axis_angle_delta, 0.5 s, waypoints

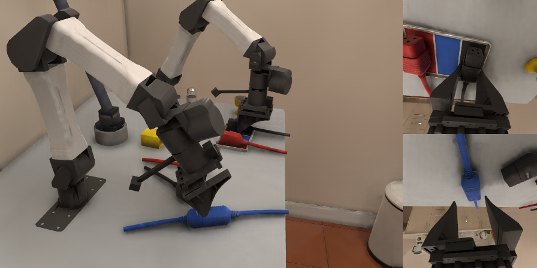R 370 -291 862, 48 20 -85, -45 89 -4, 62. L 378 167 821, 0 -1 -100, 2 100 -1, 37. Camera 523 -865 1358, -23 85 -48, 96 27 2

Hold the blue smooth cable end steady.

right position: -0.7 0.7 -3.0; rotation: 0.09 0.95 0.31 2.2
left position: 0.2 -0.1 -0.3; rotation: -0.33 -0.94 0.00 0.6; gripper: 3.7
